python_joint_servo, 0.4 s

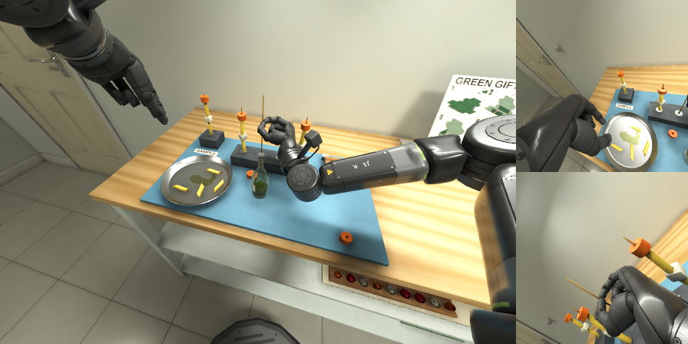R joints 114 40 -122 118 -17 -71 -148, 608 -88 167, 67 73 13, 73 -68 3, 0, tips 18 39 106, 20 52 108, 6 44 64, -10 42 58, -22 41 52. L joints 149 39 -107 105 95 -78 90, 507 130 251, 9 -24 -97, -94 -34 0, 9, tips 15 -30 124, 15 -64 126, 7 -44 74, -10 -40 66, -21 -39 60. Torso joints 183. Base. Head -8 35. Camera 162 -12 408, 71 -11 -70, -14 -99 2
right.servo_j([1.993, 0.691, -2.124, 2.068, -0.302, -1.247, -2.580])
right.gripper.move(0.000)
right.move_thumb(0.018, 0.039, 0.106)
right.move_index(0.020, 0.052, 0.108)
right.move_middle(0.006, 0.044, 0.064)
right.move_ring(-0.010, 0.042, 0.058)
right.move_little(-0.022, 0.041, 0.052)
left.servo_j([2.604, 0.677, -1.876, 1.841, 1.651, -1.363, 1.563])
left.gripper.move(0.009)
left.move_thumb(0.015, -0.030, 0.124)
left.move_index(0.015, -0.064, 0.126)
left.move_middle(0.007, -0.044, 0.074)
left.move_ring(-0.010, -0.040, 0.066)
left.move_little(-0.021, -0.039, 0.060)
torso.move(0.183)
base.move(0.000, 0.000, 0.000)
head.move(-0.138, 0.611)

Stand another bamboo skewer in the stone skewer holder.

right.servo_j([1.967, 0.688, -2.130, 2.060, -0.334, -1.258, -2.565])
right.move_thumb(0.018, 0.042, 0.104)
right.move_index(0.020, 0.049, 0.106)
right.move_middle(0.006, 0.045, 0.065)
right.move_ring(-0.010, 0.041, 0.058)
right.move_little(-0.021, 0.041, 0.052)
left.gripper.move(0.010)
left.move_thumb(0.015, -0.029, 0.124)
left.move_little(-0.022, -0.039, 0.059)
